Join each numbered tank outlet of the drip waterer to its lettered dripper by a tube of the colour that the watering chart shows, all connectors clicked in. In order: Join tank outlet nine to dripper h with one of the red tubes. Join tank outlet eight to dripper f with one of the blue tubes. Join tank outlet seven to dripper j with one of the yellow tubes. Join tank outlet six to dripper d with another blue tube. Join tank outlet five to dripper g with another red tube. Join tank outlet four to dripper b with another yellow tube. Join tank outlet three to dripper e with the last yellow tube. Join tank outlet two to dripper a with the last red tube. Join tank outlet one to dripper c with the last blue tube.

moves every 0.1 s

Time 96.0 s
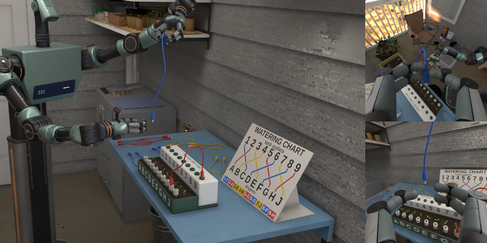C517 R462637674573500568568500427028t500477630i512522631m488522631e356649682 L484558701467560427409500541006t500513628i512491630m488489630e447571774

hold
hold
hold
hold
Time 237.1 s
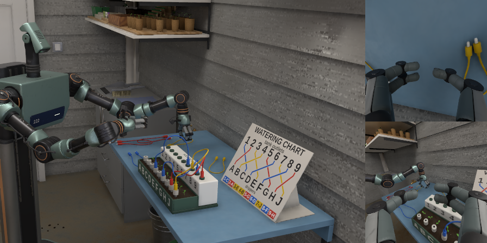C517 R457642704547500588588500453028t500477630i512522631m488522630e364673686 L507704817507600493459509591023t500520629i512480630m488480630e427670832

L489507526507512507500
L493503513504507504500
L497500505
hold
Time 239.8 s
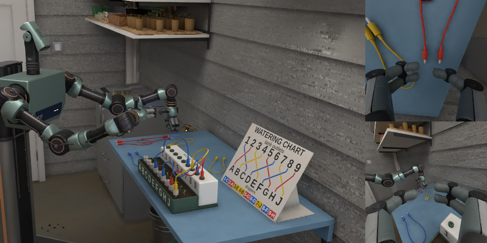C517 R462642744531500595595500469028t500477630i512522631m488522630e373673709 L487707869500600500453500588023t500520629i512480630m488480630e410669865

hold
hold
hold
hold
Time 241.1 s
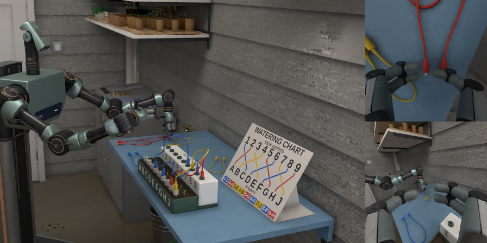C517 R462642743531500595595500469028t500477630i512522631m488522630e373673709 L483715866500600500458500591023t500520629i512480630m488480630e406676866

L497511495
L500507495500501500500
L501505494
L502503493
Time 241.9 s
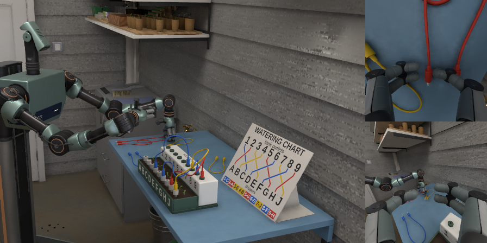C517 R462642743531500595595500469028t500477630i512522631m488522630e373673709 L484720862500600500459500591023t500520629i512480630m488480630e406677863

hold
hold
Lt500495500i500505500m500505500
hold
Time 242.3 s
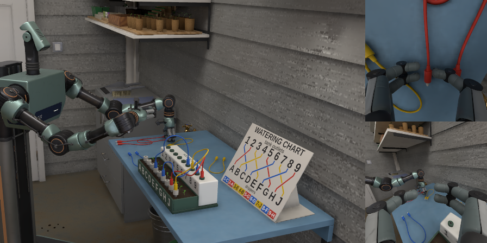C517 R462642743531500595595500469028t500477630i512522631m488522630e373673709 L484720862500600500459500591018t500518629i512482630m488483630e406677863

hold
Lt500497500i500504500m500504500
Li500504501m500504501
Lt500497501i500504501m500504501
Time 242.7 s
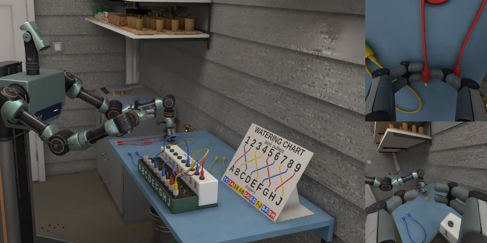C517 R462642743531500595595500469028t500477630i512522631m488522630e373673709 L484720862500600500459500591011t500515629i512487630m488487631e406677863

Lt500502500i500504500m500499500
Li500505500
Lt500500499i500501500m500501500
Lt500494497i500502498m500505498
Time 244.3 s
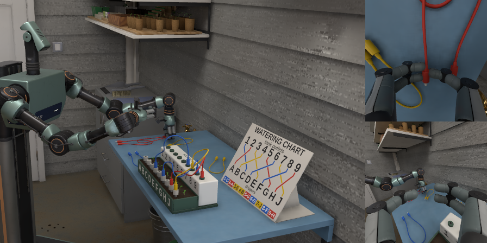C517 R462642743531500595595500469028t500477630i512522631m488522630e373673709 L485716862500600500458500591006t500512628i512491629m488488630e407676863

L504463497498496498500
L509459495497493496500
L513454494495490495500
L514455493494488495500
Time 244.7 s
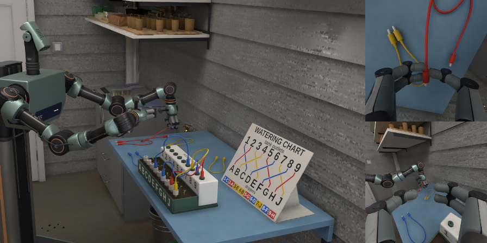C517 R462642743531500595595500469028t500477630i512522631m488522630e373673709 L489699860506600495449507586006t500512628i512491629m488488630e410670863

L514453493493487495500
L513454493492487494500
L512453494492487494500
L510454494492488494500
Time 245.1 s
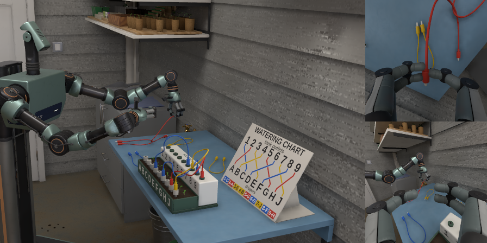C517 R462642743531500595595500469028t500477630i512522631m488522630e373673709 L495681857515598486435520573006t500512628i512491630m488488630e415661862

L510453493491488495500
L509454493490488495500
L507453491490488496500
L505454490490488496500
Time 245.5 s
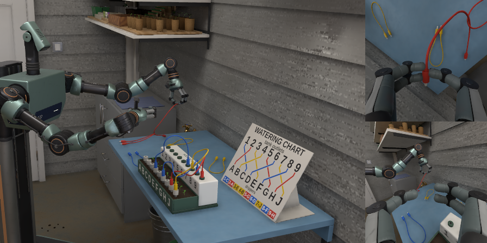C517 R462642743531500595595500469028t500477630i512522631m488522630e373673709 L500662853524594476425534557006t500512628i512491630m488488630e418651862

L504454488490488496500
L503454487489489497500
L502454486489490498500
L501455484489490499500
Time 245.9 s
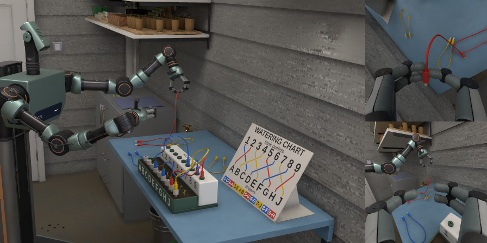C517 R462642743531500595595500469028t500477630i512522631m488522630e373673709 L502644848531589466419544539006t500512628i512491630m488488630e420641860

L499455482488490499500
L498455480488491500500
L496457479489492500500
L495457477489492501500
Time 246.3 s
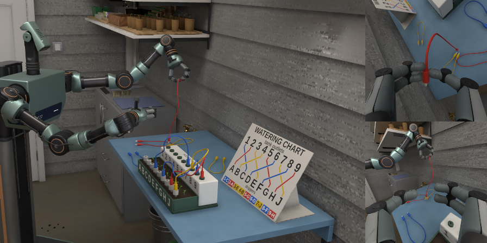C517 R462642743531500595595500469028t500477630i512522631m488522630e373673709 L501626840536583457415548521006t500512628i512491630m488488630e421631857

L494459475489493501500
L493459474489494502500
L491461473489494503500
L489462472489494503500
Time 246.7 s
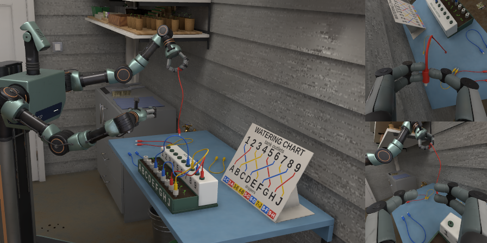C517 R462642743531500595595500469028t500477630i512522631m488522630e373673709 L499610829537577448412546506006t500512628i512491630m488488630e421621853

L488463472490495504500
L487463471490496504500
L486465470490496505500
L485467468490497505500
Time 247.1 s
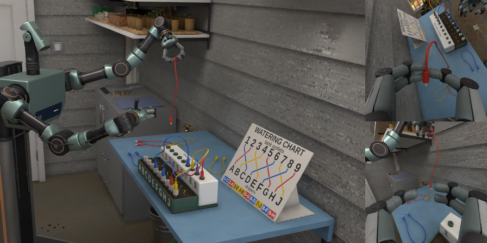C517 R462642743531500595595500469028t500477630i512522631m488522630e373673709 L494595817535571440409540494006t500512628i512491630m488488630e419613848

L484468468490497506500
L483469469490498507500
L481469467491498507500
L480471466491498507500
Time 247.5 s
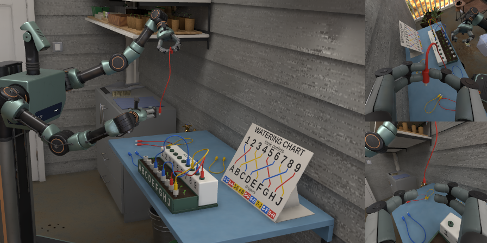C517 R462642743531500595595500469028t500477630i512522631m488522630e373673709 L487583804531567432405530486006t500512628i512491630m488488630e417604842

L479473466492499508500
L478474466492499509500
L476475467492499509500
L475476467493500509500
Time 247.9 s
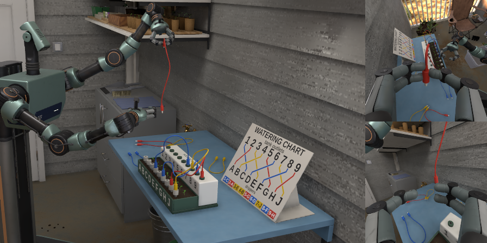C517 R462642743531500595595500469028t500477630i512522631m488522630e373673709 L478572790524562425403515482006t500512628i512491630m488488630e413597837

L475477469493500509500
L474478470494500509500
L477482475495500507500
L482486482497500506500
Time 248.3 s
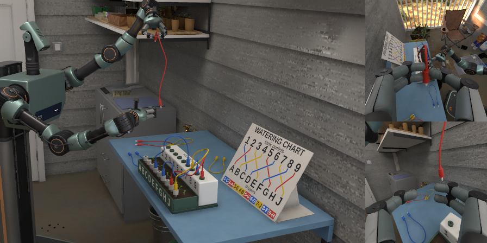C517 R462642743531500595595500469028t500477630i512522631m488522630e373673709 L469564778517559421402503481006t500512628i512491630m488488630e410591832

L488492489498500504500
hold
hold
hold
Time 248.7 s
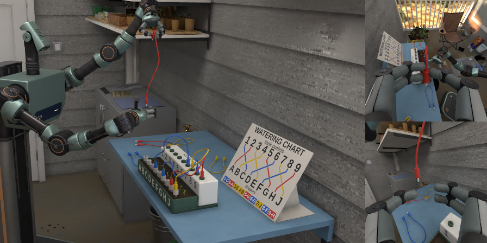C517 R462642743531500595595500469028t500477630i512522631m488522630e373673709 L467563777515559420402500481006t500512628i512491630m488488630e408590831

hold
hold
L496500501
L497501502
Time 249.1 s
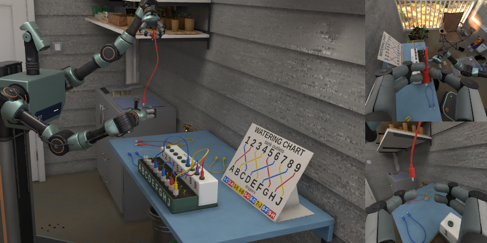C517 R462642743531500595595500469028t500477630i512522631m488522630e373673709 L467563777515559420402500481006t500512628i512491630m488488630e409590831

hold
hold
L497499500
hold
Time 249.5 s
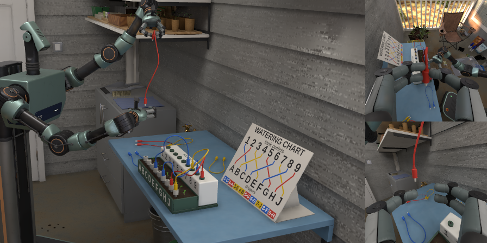C517 R462642743531500595595500469028t500477630i512522631m488522630e373673709 L467563777515559420402500481006t500512628i512491630m488488630e409591831

hold
hold
hold
hold
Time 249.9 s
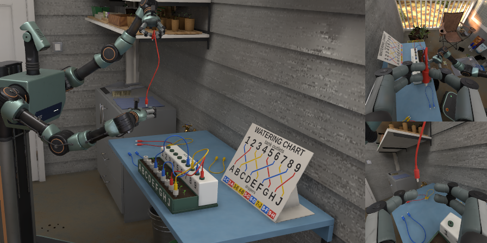C517 R462642743531500595595500469028t500477630i512522631m488522630e373673709 L467563777515559420402500481006t500512628i512491630m488488630e409591831

hold
hold
hold
hold
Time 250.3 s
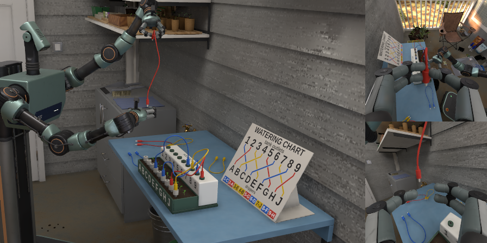C517 R462642743531500595595500469028t500477630i512522631m488522630e373673709 L467563777515559420402500481006t500512628i512491630m488488630e409591831

hold
hold
hold
hold
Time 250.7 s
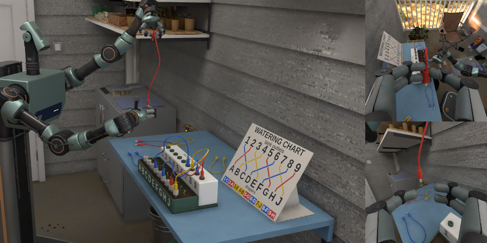C517 R462642743531500595595500469028t500477630i512522631m488522630e373673709 L467563777515559420402500481006t500512628i512491630m488488630e409591831

hold
hold
hold
hold
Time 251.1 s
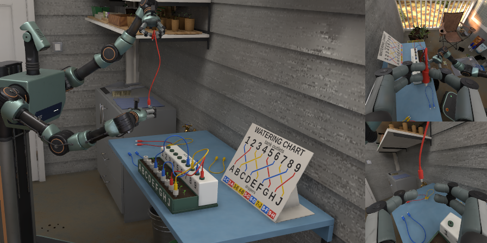C517 R462642743531500595595500469028t500477630i512522631m488522630e373673709 L467563777515559420402500481006t500512628i512491630m488488630e409591831

hold
hold
hold
hold
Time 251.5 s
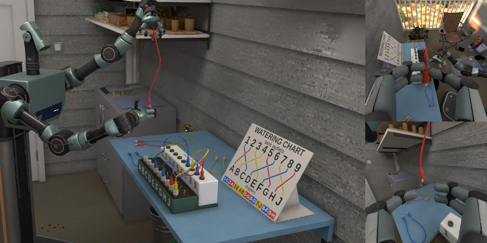C517 R462642743531500595595500469028t500477630i512522631m488522630e373673709 L467563777515559420402500481006t500512628i512491630m488488630e409591831

hold
hold
hold
hold
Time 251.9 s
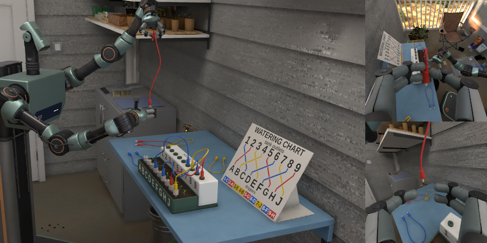C517 R462642743531500595595500469028t500477630i512522631m488522630e373673709 L467563777515559420402500481006t500512628i512491630m488488630e409591831

hold
hold
hold
hold
hold
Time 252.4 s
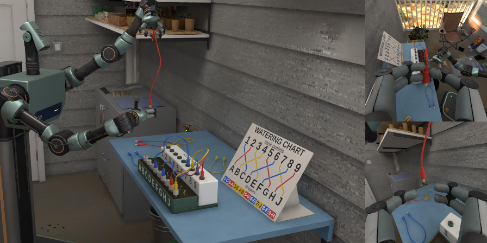C517 R462642743531500595595500469028t500477630i512522631m488522630e373673709 L467563777515559420402500481006t500512628i512491630m488488630e409591831

R499496507500500497500
R500492516499499494500
R502488526499498491500
R503486533499498490500
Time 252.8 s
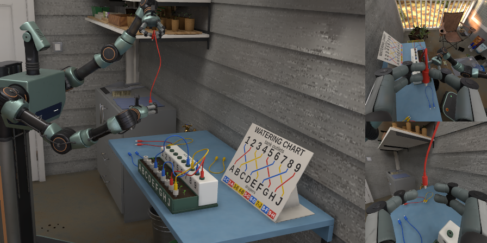C517 R463639750529498596595491471028t500477630i512522631m488522630e374672712 L467563777515559420402500481006t500512628i512491630m488488630e409591831

R504490533499499492500
R504494529
R504497521
R502498514
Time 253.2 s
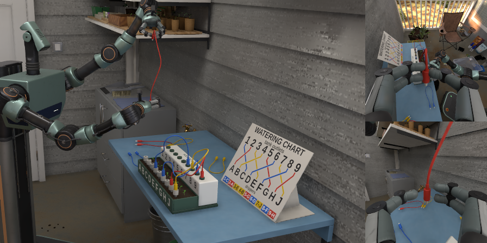C517 R465637761528497596595486472028t500477630i512522631m488522630e377670720 L467563777515559420402500481006t500512628i512491630m488488630e409591831

R500499506
R499499502
hold
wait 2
R500499501498499499500t500507500i500495500m500495500
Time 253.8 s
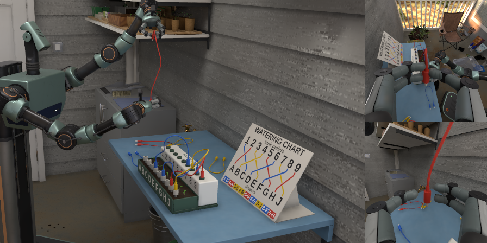C517 R466637762528497596595486471028t500477630i512522631m488522630e377670721 L467563777515559420402500481006t500512628i512491630m488488630e409591831

R501500502497499499500
R501500501t500506500i500495500m500495500
R500500500499500500500i500495500m500495500
Rt500502500i500495500m500495500
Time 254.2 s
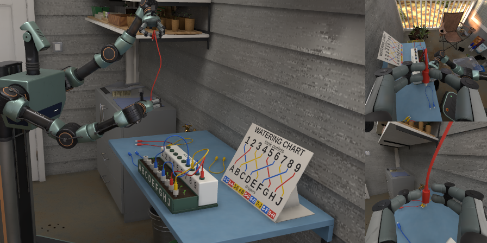C517 R466637763527500596595485473016t500484630i512516631m488516631e378668721 L467563777515559420402500481006t500512628i512491630m488488630e409591831

Rt500502500i500495500m500495500
Rt500503500i500495500m500495500
Rt500504500i500495500m500495500
Rt500499500i500495500m500500499
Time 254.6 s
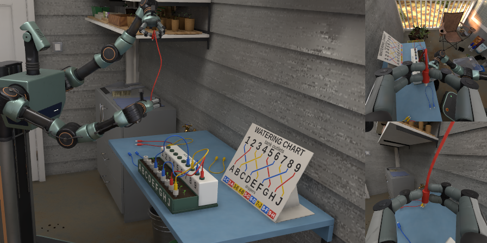C517 R466637762528500596595485473009t500485630i512511631m488512631e378668721 L467563777515559420402500481006t500512628i512491630m488488630e409591831

Rt500505496i500495497m500495497
Rt500511493i500491495m500491495
Rt500515490i500489492m500487493
Rt500514492m500488494
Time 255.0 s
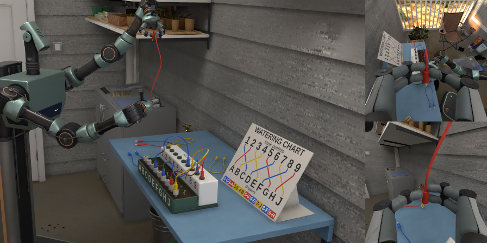C517 R467637762528500596595485473006t500487629i512509631m488511630e378668721 L467563777515559420402500481006t500512628i512491630m488488630e409591831

Ri500489494
hold
hold
hold
